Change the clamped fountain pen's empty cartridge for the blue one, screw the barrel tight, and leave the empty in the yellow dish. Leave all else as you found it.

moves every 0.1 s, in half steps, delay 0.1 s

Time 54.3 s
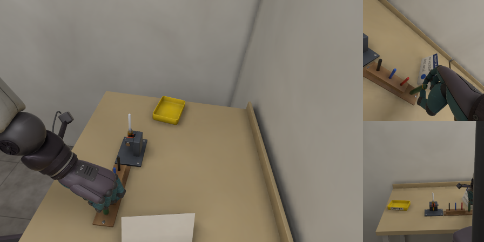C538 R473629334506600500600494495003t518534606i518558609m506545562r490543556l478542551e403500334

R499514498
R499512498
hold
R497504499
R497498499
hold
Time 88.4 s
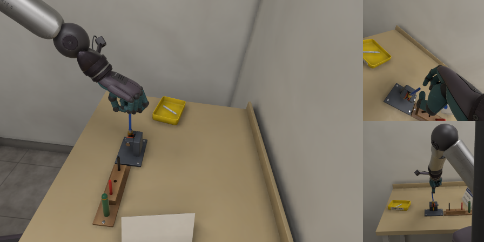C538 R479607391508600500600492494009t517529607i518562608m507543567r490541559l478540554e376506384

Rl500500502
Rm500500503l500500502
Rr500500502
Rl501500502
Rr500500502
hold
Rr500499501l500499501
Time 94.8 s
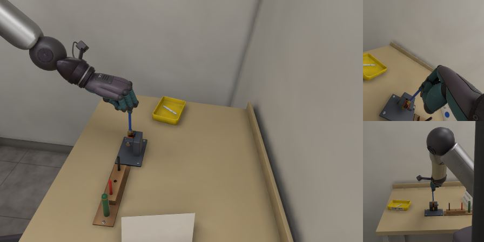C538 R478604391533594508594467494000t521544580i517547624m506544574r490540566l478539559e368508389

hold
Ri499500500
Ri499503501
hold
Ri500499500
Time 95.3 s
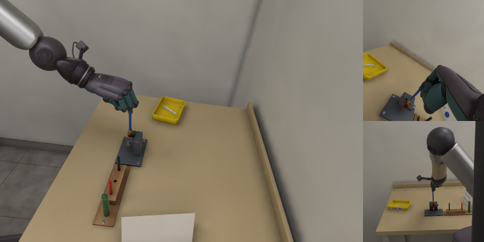C538 R478604391533594507594467494000t521544580i517549625m506544574r490540566l478539559e368507388

hold
hold
R498504496
R498508496
R499512498
R499514498
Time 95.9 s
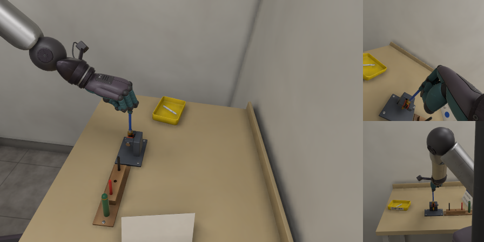C538 R478604391534594508594467494000t521544580i517548625m506544574r490540566l478539559e368507388

R499516498
R497518499i500499499
hold
R496516497
R496510497i499504501
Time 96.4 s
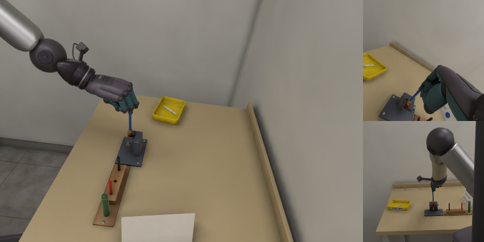C538 R478605391534594508594466493000t521544580i517547624m506544574r490540566l478539559e369508389

R496504497i499506502
R498500496i500499500
R498498496
R499498498i501494498
R497498499i500498499
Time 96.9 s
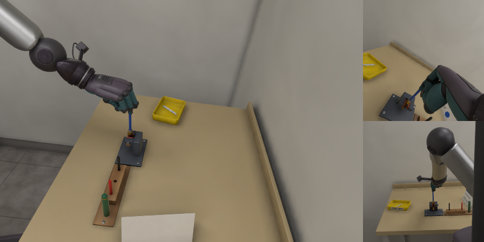C538 R478604391534594508594467494000t521544580i517548624m506544574r490540566l478539559e368508388

Ri500498499
Ri500498499
hold
Ri500497499
Ri501497499
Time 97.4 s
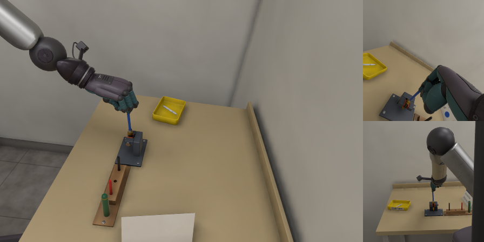C538 R478604391533594507594467494000t521544580i518544622m506544574r490540566l478539559e368507388

R499498498i501496499
R499494498i501495498
R496494497500500491500i501495498
R492496497500502478500
R489498497499502464500i499501500
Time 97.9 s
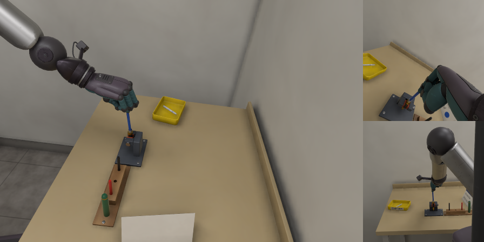C538 R478604391534594507594466494000t521544580i519540621m506544574r490540566l478539559e367508389

R488500499498500458500i499503501
R490498498498500462500i498507503
Ri499507503
Ri499505502
hold
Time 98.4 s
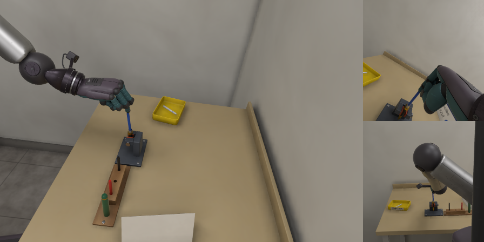C538 R477603392555583506583445494000t521544580i518545623m506544574r490540566l478539559e360520402

hold
hold
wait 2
R498502496
R496502497
R496506497
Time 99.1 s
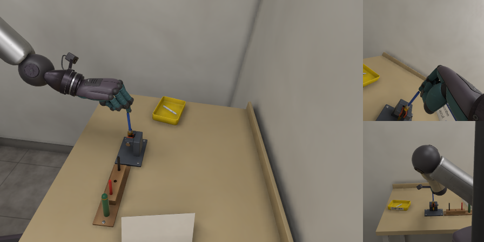C538 R477604391556582506583444494000t521544580i517547624m506544574r490540566l478539559e359521402

R496506497
R501504497
R503502496i500501501
R505502497
R505502497
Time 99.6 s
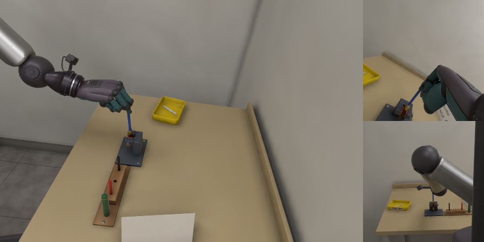C538 R477604391556582506583444494000t521544580i517549625m506544574r490540566l478539559e360521403

R504504498i500499500
R501508497
hold
hold
hold
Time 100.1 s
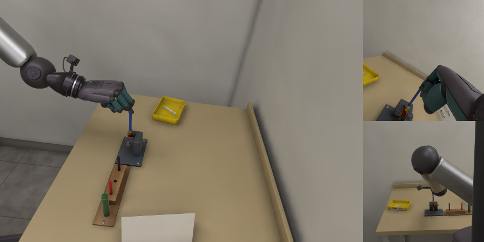C538 R478605391557582506582444494000t521544580i517551625m506544574r490540566l478539559e361521403

hold
Ri500496499
hold
Ri501495498
Ri501494498
hold
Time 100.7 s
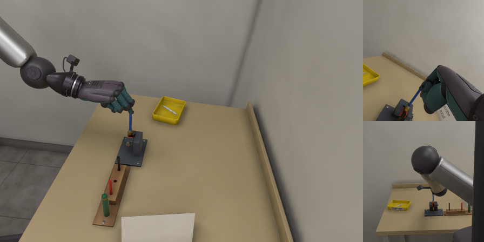C538 R478605391557582506582444493000t521544580i517549625m506544574r490540566l478539559e361521403

Ri500498499
Ri500498499
R499508498
R499512498i500499500
R501516497
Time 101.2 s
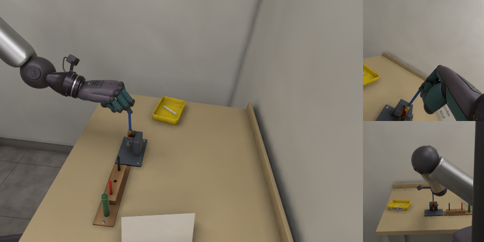C538 R478604391557582506582444493000t521544580i517546624m506544574r490540566l478539559e361521403

R500518496
R500520496
R498520496498500501500
R498520496i501494498
Ri501492497
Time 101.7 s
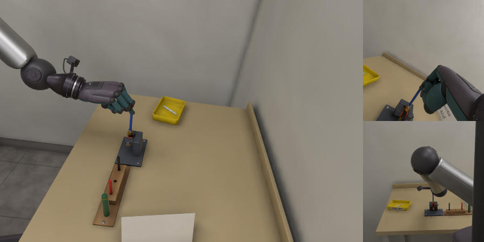C538 R478605391557582507582443493000t521544580i516553626m506544574r490540566l478539559e361522404

hold
Ri501490497
hold
Ri502490497
Ri502488496
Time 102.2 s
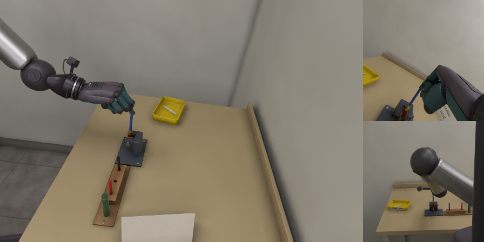C538 R478605391558581507581442494000t521544580i516553626m506544574r490540566l478539559e361523404

hold
Ri502486495
R498512496
R496506497i503485494
R494500497i503485494
R494496497i503485494
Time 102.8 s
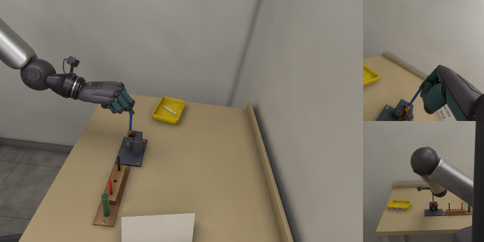C538 R478605391558581506582443494000t521544580i518549625m506544574r490540566l478539559e361523404

R494492497i501488495
R496488497499500503500i500491495
R497474499495502507500i498494497
R499462498491504514500
R500454500488504515500i499504502
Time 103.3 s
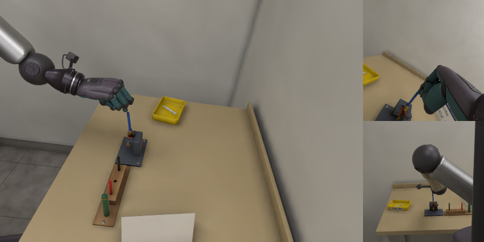C538 R477602391555583505583445494000t521544580i520538620m506544574r490540566l478539559e359520402

R500460500489504517500i497507503
R500472500t500501500i497505502
R499486498497502506500i499504502
Ri499503501
hold
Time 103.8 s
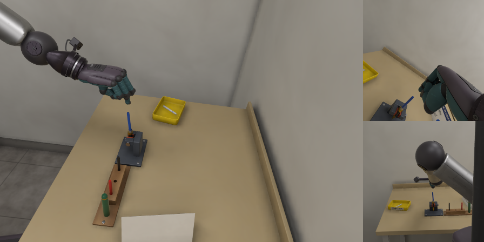C538 R477596391547588498588453495000t521544580i518546624m506544574r490540566l478539559e354516399

hold
hold
hold
hold
R501500497
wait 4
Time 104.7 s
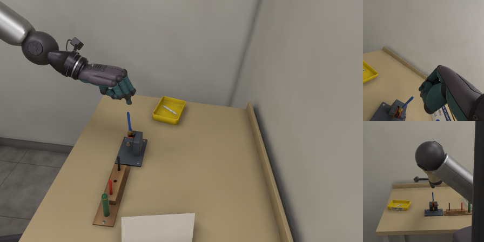C538 R477596391547588498588453495000t521544580i517547624m506544574r490540566l478539559e355517399

Rt502502501i500502501m500500501
Rt513513507i497530505m499499515r500499506l500500502
Rt525528508i500562498m497529545r498508533l499500515
Rt531539503i505583478m497582544r495550553l492523541
Rt524543491i507567470m498602515r492594533l484566536
Rt512535483i509537476m501579487r492596498l483578513
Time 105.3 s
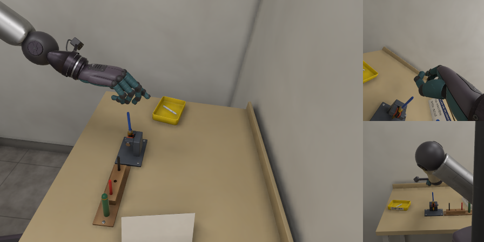C538 R477596391547588498588453495023t555582588i520627613m503614626r485584621l471560600e355517399

Ri507514487r498561477l487559489
Rt497510491m501510491l497527483
Rt496503498i502503496m500507493r501505494
R504508498t498501500i500502498r500502497l501505495
R513526502i500504496r500502497
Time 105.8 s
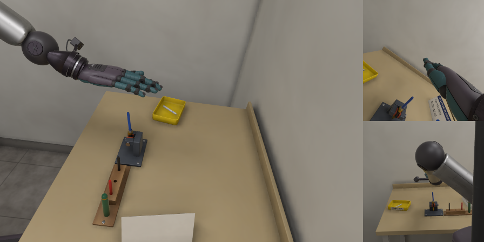C538 R477596391547588498588453495026t556604573i526639603m504652604r482644599l460621587e355517399

R526548507t500500501i501504495r500502497
R535570511i501503496
R537582510i500500499
R528590506i500500499
R517584502500500500500i500503496
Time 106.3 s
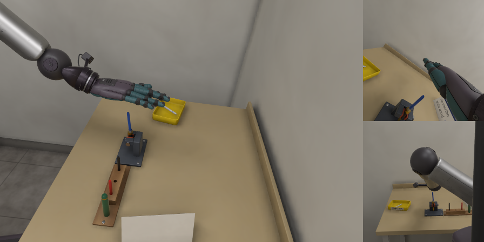C538 R483609393547588498588453495028t556604575i526640602m504654602r483642601l460623585e363523404

R507568501
R500546500
hold
hold
hold
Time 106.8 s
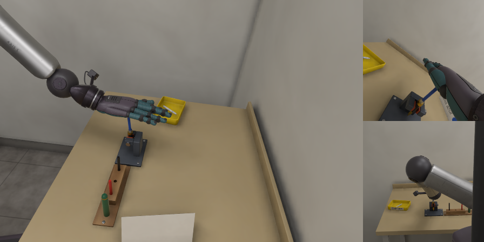C538 R485620394547588498588453495028t556604575i526640601m504654602r483642601l460623585e370532409

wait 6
R499502498
R499506498
R499510498
R498510496
R498510496
R498510496
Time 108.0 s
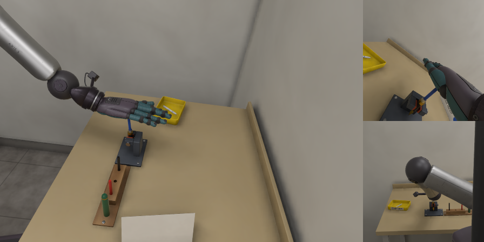C538 R485622394547588498588453495028t556604575i526640601m504654602r483642601l460623585e370534410

R499510498
R499510498e497516508
R499508498
R496506497
hold
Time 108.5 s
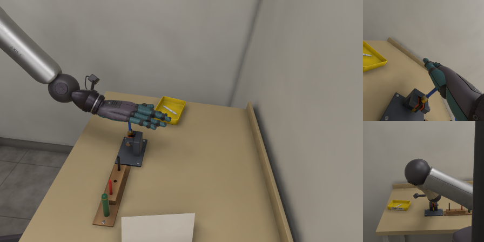C538 R485624394547588498588453495028t556604575i526640601m504654602r483642601l460623585e370536411

hold
R499502498
hold
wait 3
R501500497
R503502496
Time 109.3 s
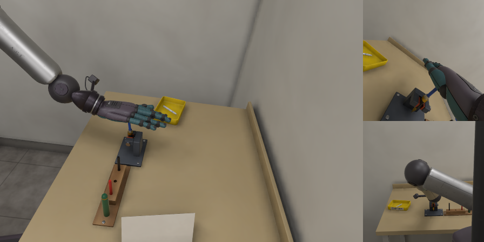C538 R485625394547588498588453495028t556604575i526640601m504654602r483642601l460623585e371536411

R504502495
hold
R503502496
R501506497
R501508497
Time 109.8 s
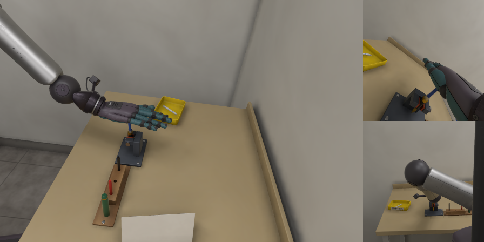C538 R486625394547588498588453495028t556604575i526640601m504654602r483642601l460623585e371537411

R499512498
R499514498
R499518498
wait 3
R503518496
R504518495
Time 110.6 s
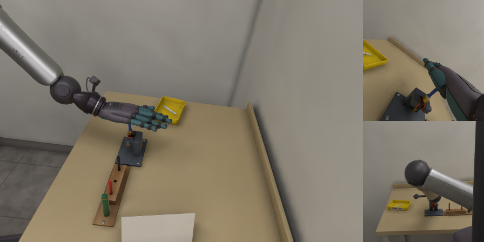C538 R486626394547588498588453495028t556604575i526640601m504654602r483642601l460623585e372537411

R504522495
R503524496
R502526499
R502528499
hold
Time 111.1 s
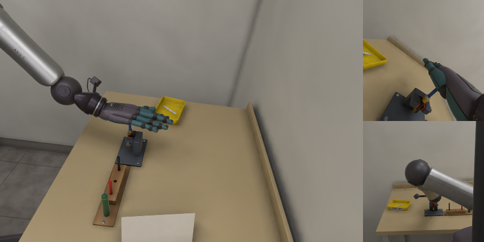C538 R486626393547588498588453495028t556604575i526640601m504654602r483642601l460623585e373537411

R501528497
hold
hold
R499528498
R497526499
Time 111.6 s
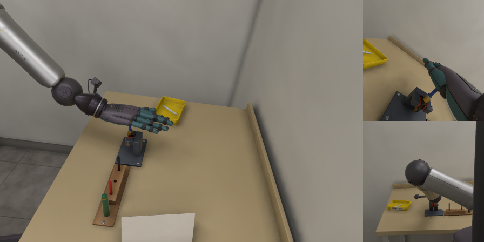C538 R487627394546589498589454495028t556604575i526640601m504654602r483642601l460623585e374537411

R497530499
R497532499
hold
R499532498
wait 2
R499512498
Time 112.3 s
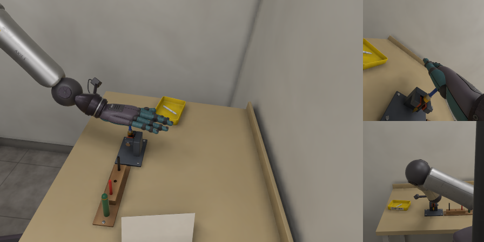C538 R486627394546589498589454495028t556604575i526640601m504654602r483642601l460623585e374537410

R499490498
R499466498499500498500
R497438495501500502500
R489410483501500515500
R481396472502500529500
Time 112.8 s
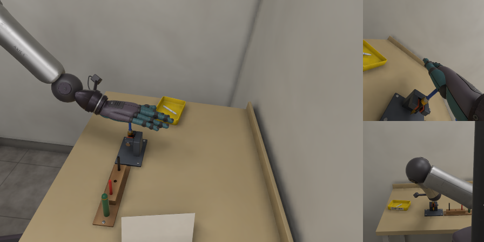C538 R486623394545589498589455496028t556604575i526640601m504654602r483642601l460623585e372533409

R473392462502500542500
R472396460503500548500
R477412465503500548500
R483434473503500544500
R490460485502500529500
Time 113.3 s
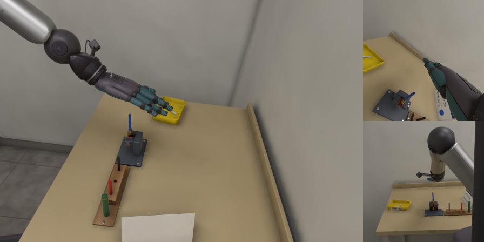C538 R481603388519598499598481495028t556604575i526640601m504654602r483642601l460623585e372506385

R494478492501500515500
hold
hold
hold
hold
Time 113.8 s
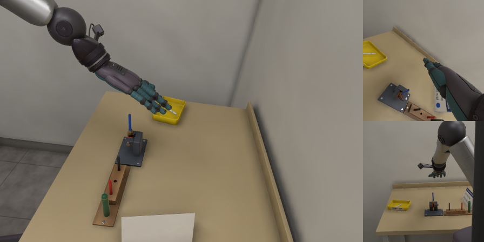C538 R479598386506600500600494495028t556604575i526640601m504654602r483642601l460623585e373501378

hold
Rr500501499
Rt510493504i498499502m500494506
Rt522468519i494487511m499456524r501474517l501492507
Rt515438537i491474519m500409510r504425515l505461519
Rt482415544i491469519m502402472r507402480l515426503
Rt442414531m503435450r506427450l517427470
Ri498488505r504470454l506455459
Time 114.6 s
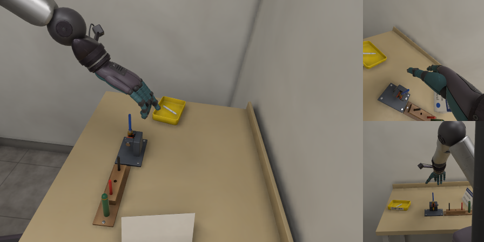C538 R479598386506600500600494495028t573549610i517618618m504566614r486570616l471584603e373501378

Rt465468500l506488469
Rt491487497m500499496r500499493l505500492
Rt496494498r500500496l502500496
Rt497498499
hold
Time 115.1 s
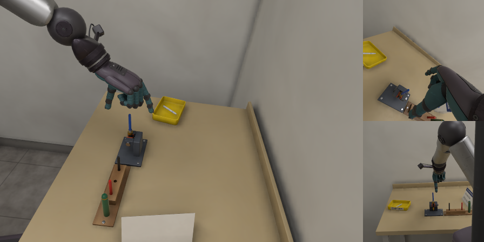C538 R479598386506600500600494495071t518488623i515606623m506543575r490540568l479539562e373501378

Rr500500499
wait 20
R499500494t500502501i500498501
R496504475t500515501i500482499
R494510451t500517499i500481497
R490514426i500484493
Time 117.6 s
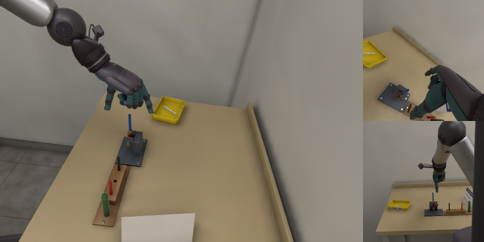C538 R479598385506600500600494495066t515491624i515601624m506543575r490540566l479539560e374501377

R490516413t500509493i501487484
R487518407t501510487i501489487
R486520405t500510485i501490491
R486520405t501511489i501491498
R488520405t501511495i501495500
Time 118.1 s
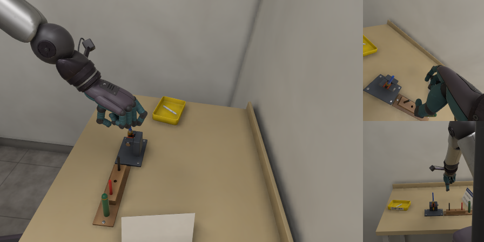C538 R477602368506600500600494494031t516514612i516575608m506543575r490540566l479539560e378496366

R488520405t501507499i500499500
R488520405t500505498i501493497m500500498r500500499l500501499
R488522405t500499500i500498500m500500499r500501500l501500500
R487526407t500500499
R489540415t500502499i500498500
